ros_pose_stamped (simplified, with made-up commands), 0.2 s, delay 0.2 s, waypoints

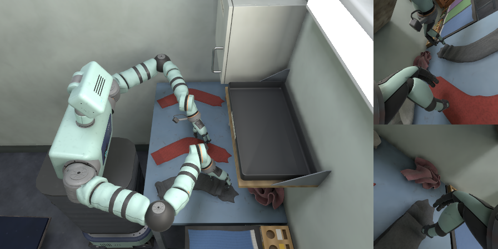R 603 -128 77, 0 0 -100, 91 -42 0, 48, tips 13 9 105, 18 70 105, 3 70 105. L 530 87 93, 0 1 -100, -72 69 0, 43, tips 13 -12 105, 17 -67 105, 3 -67 105. Base. Camera 485 -621 1072, -2 63 -77, 100 0 -2
right_pose: {position: {x: 0.6030, y: -0.1277, z: 0.0774}, orientation: {x: 0.843, y: 0.538, z: -0.001, w: 0.000}}
right_gripper: {position: 0.0478}
right_thumb: {thumb_x: 0.0127, thumb_y: 0.0092, thumb_z: 0.1045}
right_index: {index_x: 0.0177, index_y: 0.0698, index_z: 0.1055}
right_middle: {middle_x: 0.0035, middle_y: 0.0695, middle_z: 0.1050}
left_pose: {position: {x: 0.5302, y: 0.0867, z: 0.0933}, orientation: {x: -0.393, y: 0.920, z: 0.002, w: 0.003}}
left_gripper: {position: 0.0430}
left_thumb: {thumb_x: 0.0128, thumb_y: -0.0116, thumb_z: 0.1047}
left_index: {index_x: 0.0174, index_y: -0.0671, index_z: 0.1049}
left_middle: {middle_x: 0.0032, middle_y: -0.0674, middle_z: 0.1051}
base: {forward: 0.0000, left: 0.0000, turn_left: 0.000}

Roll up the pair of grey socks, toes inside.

right_pose: {position: {x: 0.6063, y: -0.1293, z: 0.0723}, orientation: {x: 0.842, y: 0.539, z: -0.002, w: 0.000}}
right_gripper: {position: 0.0482}
right_thumb: {thumb_x: 0.0128, thumb_y: 0.0089, thumb_z: 0.1046}
right_index: {index_x: 0.0177, index_y: 0.0701, index_z: 0.1055}
right_middle: {middle_x: 0.0035, middle_y: 0.0691, middle_z: 0.1050}
left_pose: {position: {x: 0.5301, y: 0.0865, z: 0.0919}, orientation: {x: -0.397, y: 0.918, z: 0.003, w: 0.002}}
left_gripper: {position: 0.0432}
left_thumb: {thumb_x: 0.0129, thumb_y: -0.0119, thumb_z: 0.1047}
left_index: {index_x: 0.0174, index_y: -0.0665, index_z: 0.1053}
left_middle: {middle_x: 0.0033, middle_y: -0.0670, middle_z: 0.1054}
base: {forward: 0.0001, left: -0.0007, turn_left: 0.000}
